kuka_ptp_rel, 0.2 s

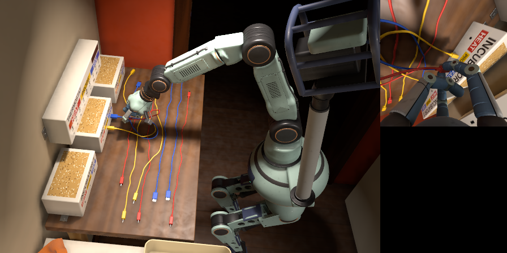R joints 2 10 106 0 23 0, 559 -15 83, 50 -2 -86, 86 -3 50, 17, tips 0 28 103, 11 0 142, -11 1 142. Torso joints 148. Base. Camera 345 938 1129, -2 -67 -74, -100 -5 7

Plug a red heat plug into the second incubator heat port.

PTP_REL {A1 -2.71, A2 2.83, A3 -3.01, A4 -4.67, A5 0.26, A6 6.33}
GRIP(19.0)
